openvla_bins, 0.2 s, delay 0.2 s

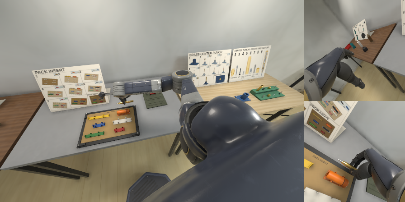R -197 5 722, 0 67 74, -23 -72 65, 8, tips 15 35 124, 24 58 125, 6 58 125, -10 43 56, -22 42 51. L -616 253 271, -35 52 78, 86 51 5, 96, tips 15 12 123, 21 -106 124, 4 -106 125, -13 -107 122, -28 -104 102. Base. Head -40 48. Camera 626, 0 -67 -74

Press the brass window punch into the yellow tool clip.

95 139 118 129 129 130 0 128 128 128 128 128 128 128 128 128 128 128 128 128 128 128 128 128 128 128 128 128 255 128 128 128 128 128 128 128 128 128 128 128 128 128 128 128 128 128 128 128 128
